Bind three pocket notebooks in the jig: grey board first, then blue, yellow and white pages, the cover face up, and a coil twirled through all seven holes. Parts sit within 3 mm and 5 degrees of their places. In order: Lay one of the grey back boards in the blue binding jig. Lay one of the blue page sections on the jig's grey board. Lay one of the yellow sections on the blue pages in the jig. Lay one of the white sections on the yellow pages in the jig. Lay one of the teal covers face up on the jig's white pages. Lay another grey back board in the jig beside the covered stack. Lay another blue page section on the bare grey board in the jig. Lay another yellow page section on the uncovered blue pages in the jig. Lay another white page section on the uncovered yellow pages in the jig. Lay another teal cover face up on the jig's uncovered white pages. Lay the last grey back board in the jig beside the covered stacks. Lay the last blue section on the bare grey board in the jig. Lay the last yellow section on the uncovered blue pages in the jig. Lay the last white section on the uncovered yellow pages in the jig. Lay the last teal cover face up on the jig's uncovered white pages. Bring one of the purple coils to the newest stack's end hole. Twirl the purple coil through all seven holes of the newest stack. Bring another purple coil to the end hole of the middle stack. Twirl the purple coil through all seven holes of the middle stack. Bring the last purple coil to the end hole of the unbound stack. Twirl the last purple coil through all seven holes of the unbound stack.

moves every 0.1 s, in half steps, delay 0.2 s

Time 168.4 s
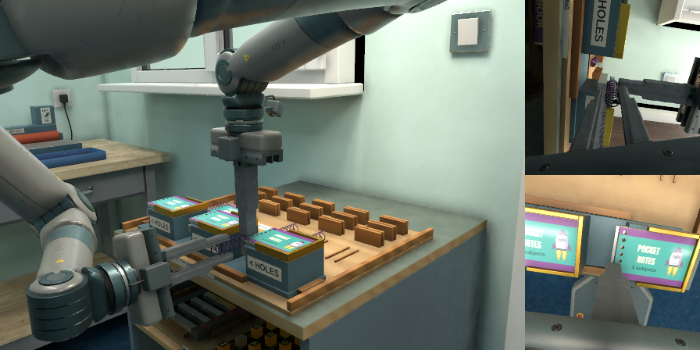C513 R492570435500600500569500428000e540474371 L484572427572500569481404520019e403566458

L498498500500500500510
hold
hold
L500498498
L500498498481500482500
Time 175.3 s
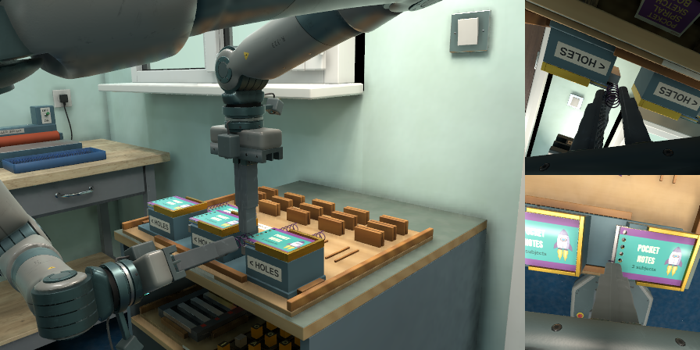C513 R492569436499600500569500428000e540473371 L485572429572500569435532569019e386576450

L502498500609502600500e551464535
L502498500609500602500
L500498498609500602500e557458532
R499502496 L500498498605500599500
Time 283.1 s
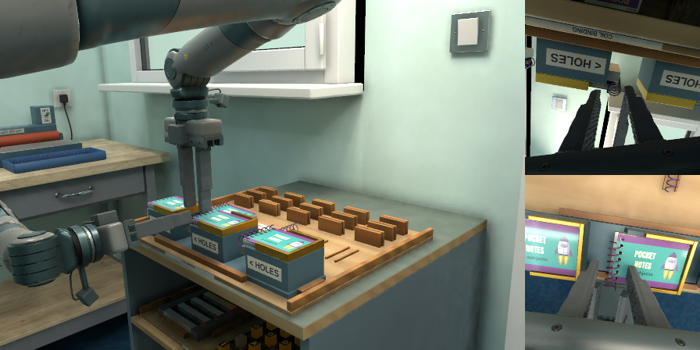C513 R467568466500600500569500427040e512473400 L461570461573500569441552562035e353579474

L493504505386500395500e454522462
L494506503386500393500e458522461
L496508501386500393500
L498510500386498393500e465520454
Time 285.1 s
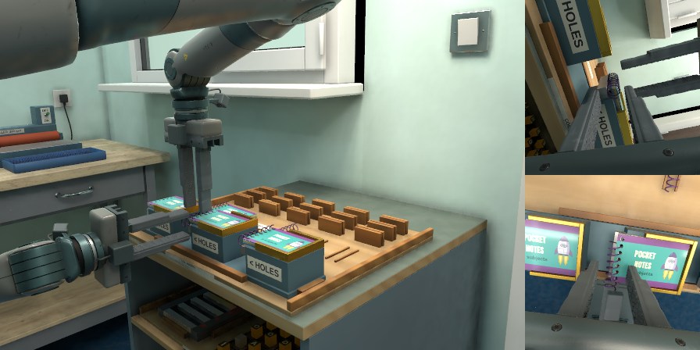C513 R467568466500600500569500427040e512473400 L462573459573500568499400501035e333594433

L500498498
hold
L500498498500500500480
hold
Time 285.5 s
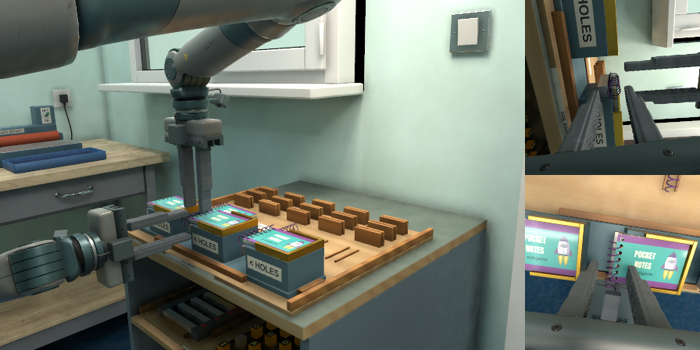C513 R467568466500600500569500427040e512473400 L462573459573500568495400505035e333594432

hold
hold
L500498498505500505500
L498498498523500521500
L498500500546500542500e508496529
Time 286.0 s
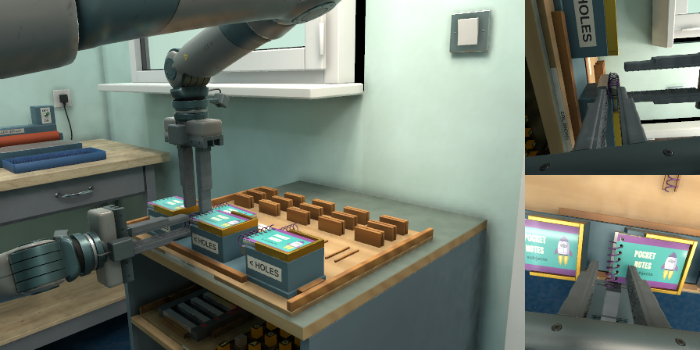C513 R467568466500600500569500427040e512473400 L462573459573500568495400505015e333594432

L496502503574500566500e511492547
L497504505593500586500e514488561
L495506507607500598500
L495504507611500604500e515484567
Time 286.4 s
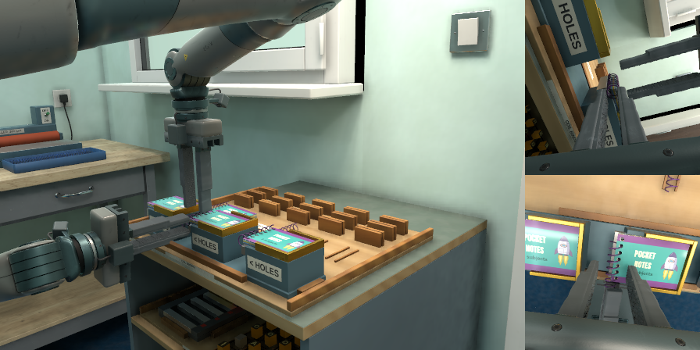C513 R467568466500600500569500427040e512473400 L462573460573500568519404479015e334593438

L495502507614500605500
L495500507616500607500e520482568
L495496507616500607500
L495494507616500607500e523478567
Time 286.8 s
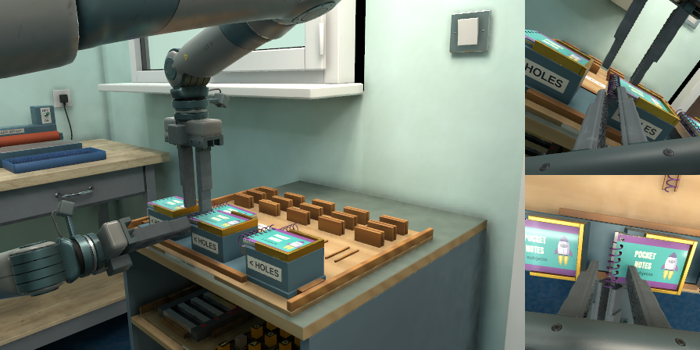C513 R467568466500600500569500427040e512473400 L461574461573500569562456435015e335590448

L495492507614500607500
L495492505614500607500e525476563
L497490505614500607500e528476559
L499488504616500605500e530476558
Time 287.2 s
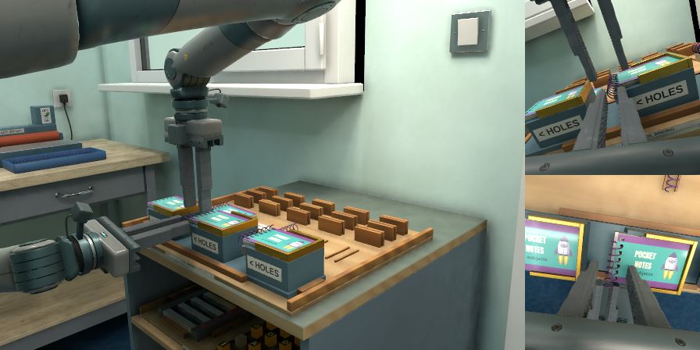C513 R467568466501600500569500427040e512473400 L460573462573500569563540433015e339587458

L500486502616500605500e534476556
L502488500616500607500e538476553
L504488497616500607500e541476549
L505488495616500607500e545476546
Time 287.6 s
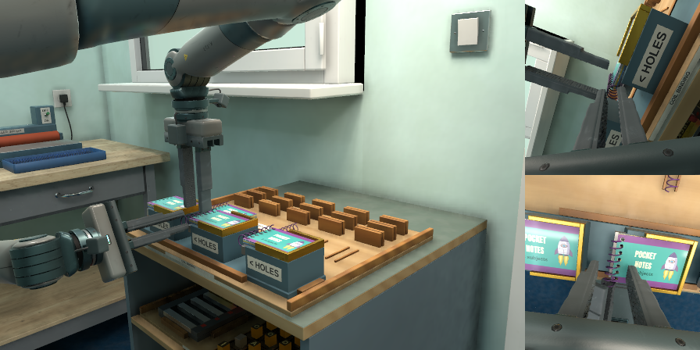C513 R467568466501600500569500427040e512473400 L460572463573500569520596479015e344583467

L505488493614500607500e546476544
L507490493614500607500e550474543
L509492491614500607500e552474541
L509494491607502600500e550474538
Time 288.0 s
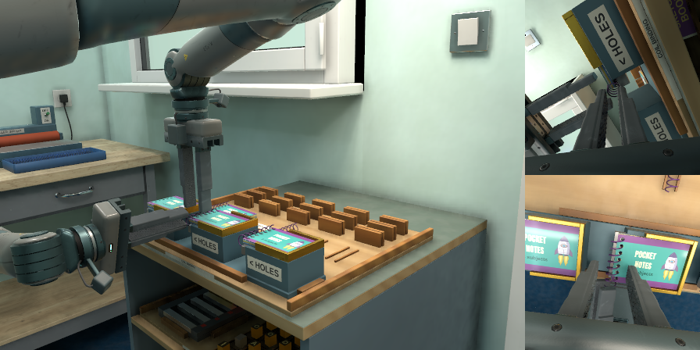C513 R467568466501600500569500427040e512473400 L461570463573500569462584539015e351579474

L507496493576500570500
L501498496535500532500
L494500497481500482500
L486500498437500442500e465514481
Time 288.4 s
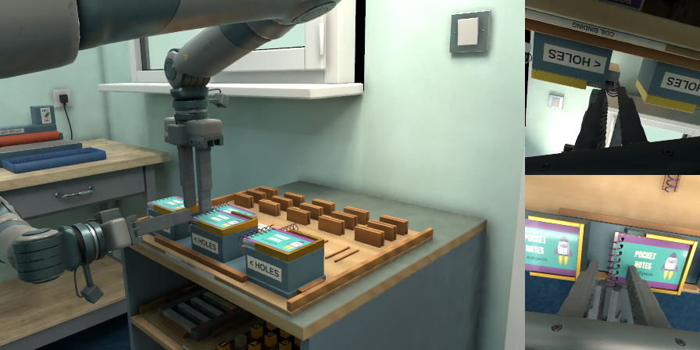C513 R467568466501600500569500427040e512473400 L462569462573500569434527570015e357576478

L482502499410500416500e451520470
L481504497398500403500e449522467
L486506498393500400500e452522462
L490506499393500400500e456522462
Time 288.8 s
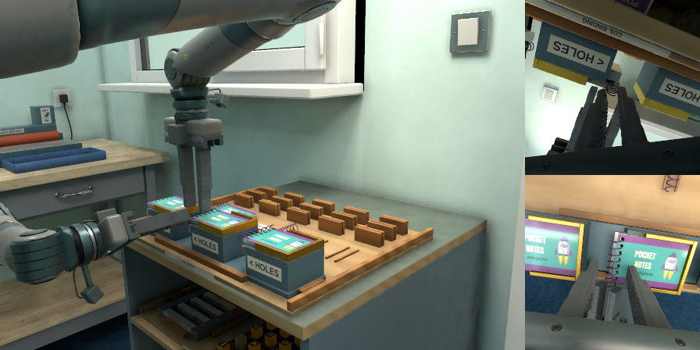C513 R467568466500600500569500427040e512473400 L460570462573500569447564555015e351579474

L496504499393500400500e462522461
L498500498393500400500
L498498498391500400500e470520458
L498498500391500400500
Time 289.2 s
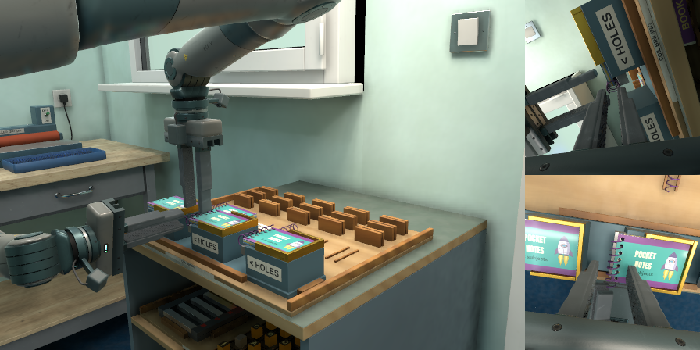C513 R467568466500600500569500427040e512473400 L459571462573500568496600505015e344583467

L496498503391500400500e470516460
L494500503393498400500e470514460
L492504503393498400500
L492508503393500400500e468512458
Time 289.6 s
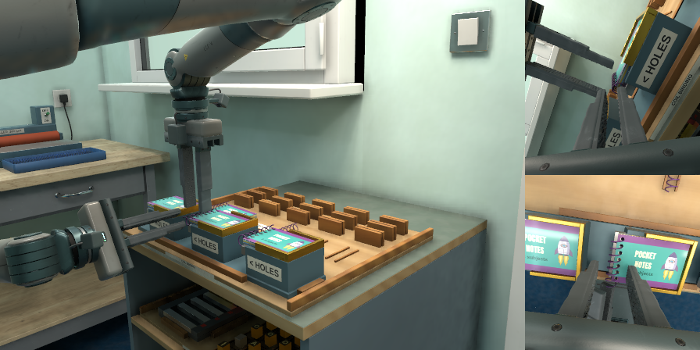C513 R467568466500600500569500427040e512473400 L459571462573500569547573450015e339586460

L492510503393500400500e466512458
L494512503391500400500e470512458
L496516503391500400500e471514454
L498518500400500407500e475512453
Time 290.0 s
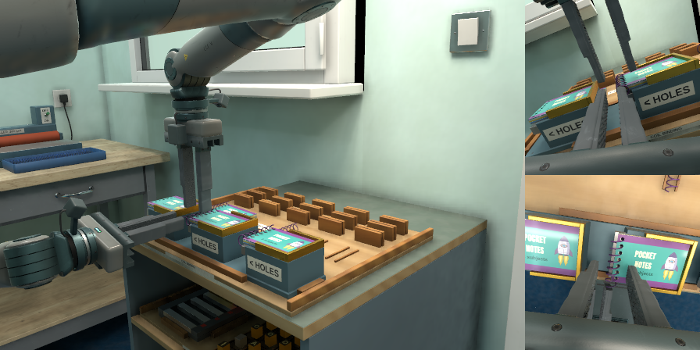C513 R467568466500600500569500427040e512473400 L457572463573500569569501427015e333588453

L498514498428500433500e483508466
hold
hold
hold
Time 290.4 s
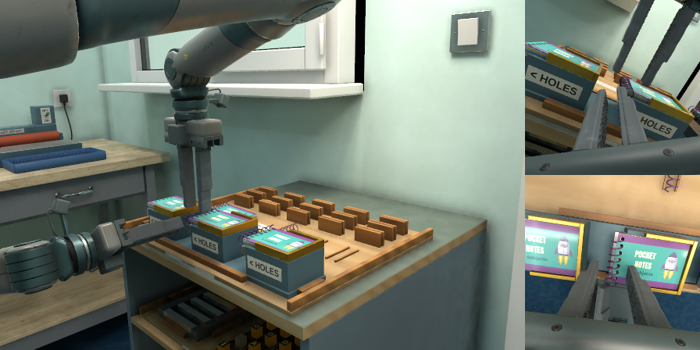C513 R467568466500600500569500427040e512473400 L457575464573500569553437444015e330589447

hold
R497500496 L502498498
R497506496 L505498503504500501500
R497512496500500502500 L509498507507500505500
R500516498 L509496507507500505500
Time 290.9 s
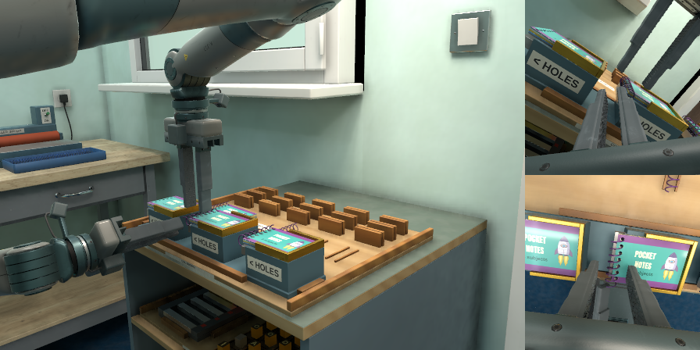C513 R467568466500600500569500427040e512473400 L457575464573500569551433446015e330589447

R500514498 L508494503509500509500
R500512498 L504488499530500528500
R499508496 L500482500556500551500e517492536
L498480500579500572500e521486548
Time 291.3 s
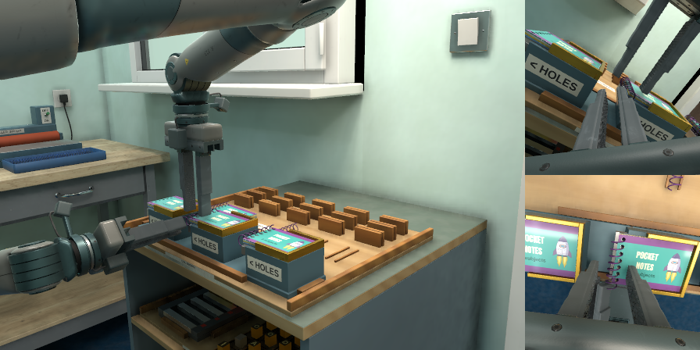C513 R466571466500600500569500427040e513475400 L459575465573500569555440442015e332589448

R500502498 L498478502588500581500e524484555
L500478500590500584500e527484551
R500500498 L504478497592500584500e531484548
L505480493593500586500e537486545
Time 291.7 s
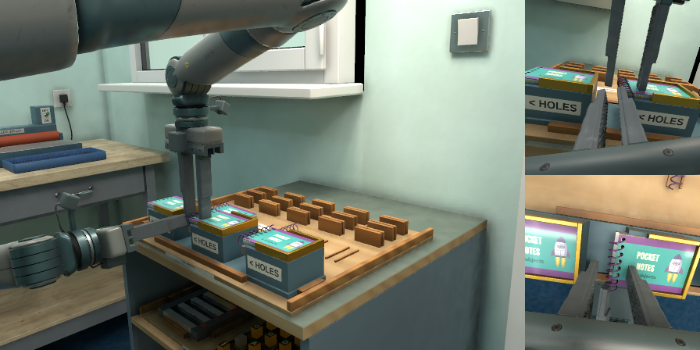C513 R466571466500600500569500427040e513475400 L458572465573500569568488428015e335587456

L509480491593500586500e538486543
L511482490593500586500e542486541
L512484488593500586500e546486538
L512490488593500586500e545486536
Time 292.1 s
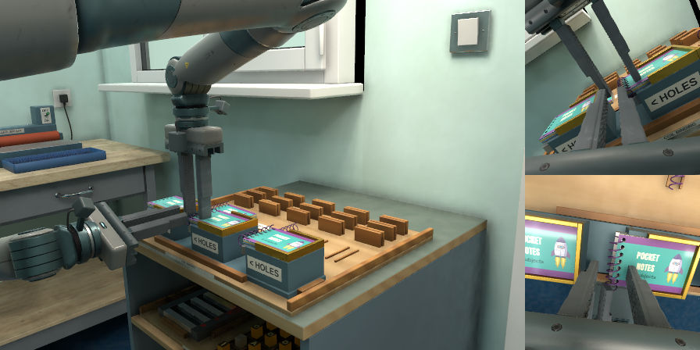C513 R466571466500600500569500427040e512475401 L459569465573500568558554439015e340585463

L512494486593500586500e547486534
L512498486593500586500e545484532
L512500488590500584500e545484532
L511502488588500583500e543482530
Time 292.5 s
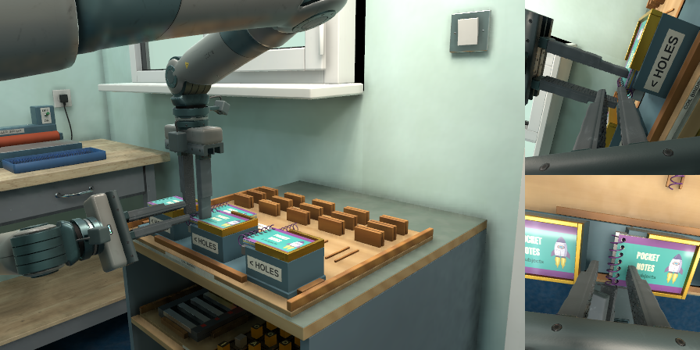C513 R466571466500600500569500427040e512475401 L461568463573500569520596479015e347583468

L511504490586500579500e540482529
L509506489590500582500e540482529
L509508489593500586500e542480528
L507508491583500577500e538482527
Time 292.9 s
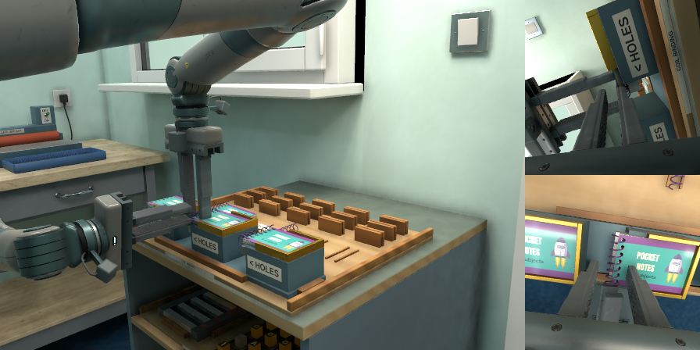C513 R466571466500600500569500427040e512475401 L463568462573500569475593526015e354580473

L503506494565500562500
L501504496540500539500
hold
hold
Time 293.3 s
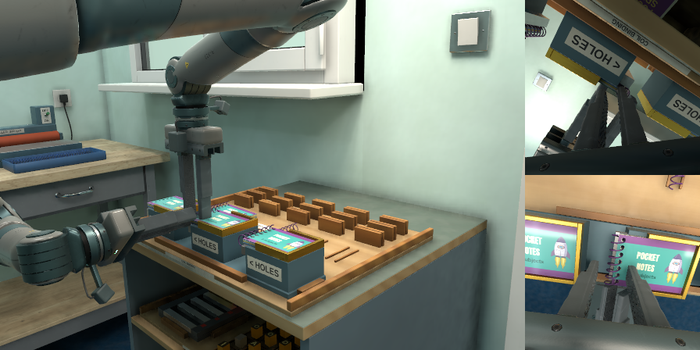C513 R466571466500600500569500427040e512475401 L464570460573500569443557560015e359578476

hold
hold
hold
hold
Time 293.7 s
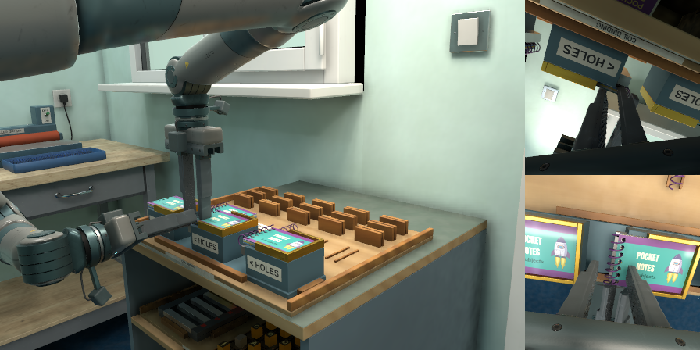C513 R466571466500600500569500427040e512475401 L464570460573500569440551562015e359577476

hold
hold
L498498500502500502500
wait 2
L500498498
hold
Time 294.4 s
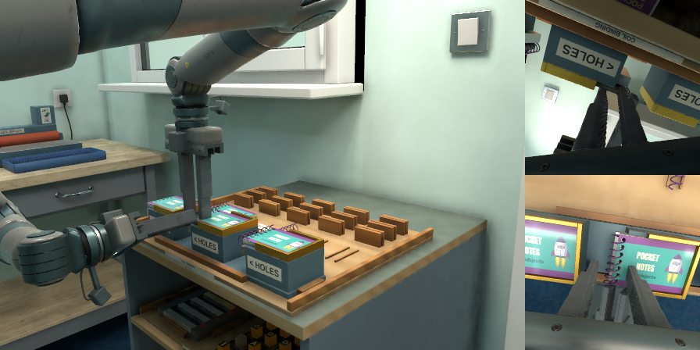C513 R466571466500600500569500427040e512475401 L464570461573500569440550563015e359577477

hold
hold
R500494498 L497498494
R500488498 L492496489
R502480498 L483496478
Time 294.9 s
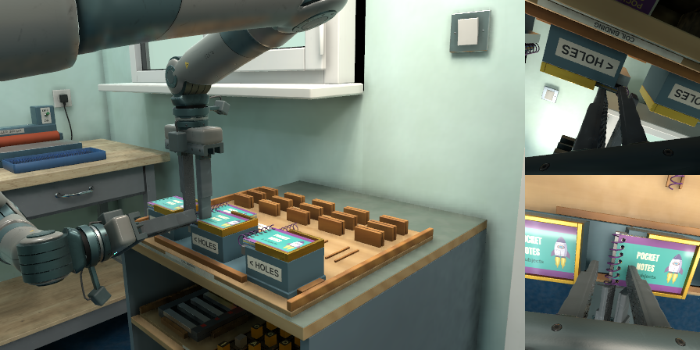C513 R466571466500600500569500427040e512475401 L464570461572500569440550563015e359577476

R500476498 L474496471
L476498475
R500488498 L486498484
Re496492503 L495498493
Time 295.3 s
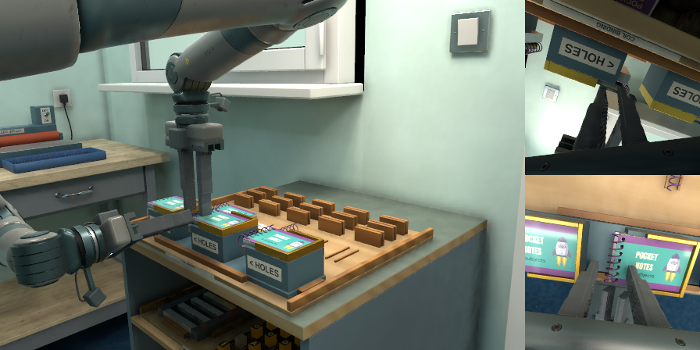C513 R467569466500600500569500427040e513474400 L462570458573501569440550563015e358579474

hold
hold
hold
hold
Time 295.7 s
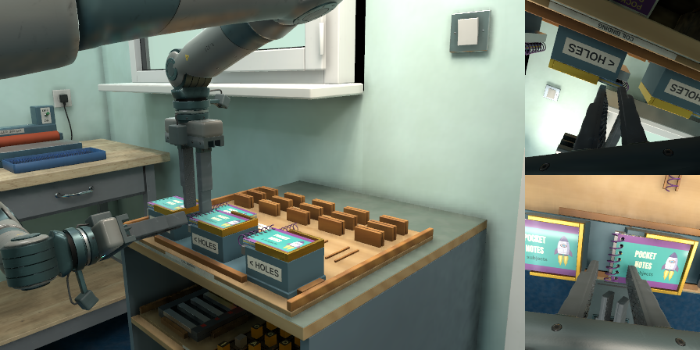C513 R467568466500600500569500427040e512472400 L461569457573500569440550563015e357579474

R507498507500500498484
R516498516
R526500525
R530500530
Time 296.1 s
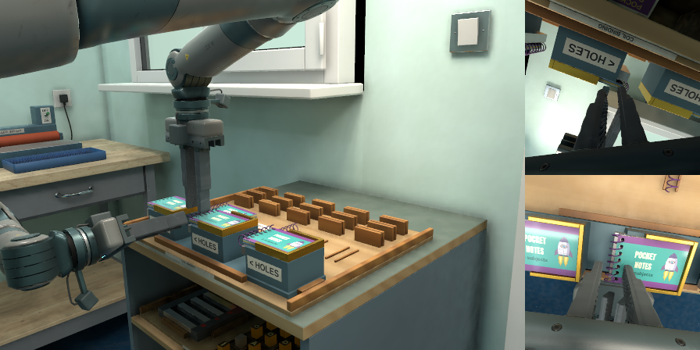C513 R468568467500600500569500427024e512472401 L461570456573500569440550563015e357579474

R533498534
R533498534
R530500530
R526504527
